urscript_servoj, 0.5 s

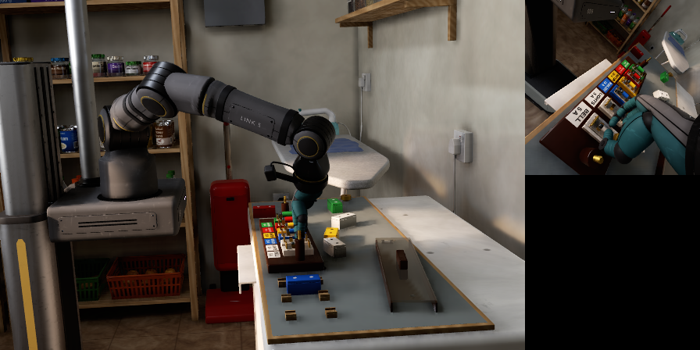R joints 67 65 48 64 -26 81 -113, 424 -286 53, -9 -24 -97, 3 97 -24, 2, tips 15 28 90, 16 47 91, 5 38 53. Torso joints 589. Base. Camera 303 -1425 399, 5 98 -18, 100 -6 -4
servoj([1.1666, 1.1372, 0.8392, 1.1199, -0.4470, 1.4154, -1.9661])
rq_move(248)
set_thumb([0.015, 0.028, 0.090])
set_index([0.016, 0.047, 0.091])
set_middle([0.005, 0.038, 0.053])
set_torso([0.589])
set_base([0.000, 0.000, 0.0000])

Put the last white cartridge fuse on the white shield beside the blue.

servoj([1.1420, 1.1090, 0.8611, 1.1424, -0.2794, 1.1099, -1.3566])
rq_move(246)
set_index([0.015, 0.050, 0.091])
set_middle([0.005, 0.037, 0.058])
set_torso([0.590])
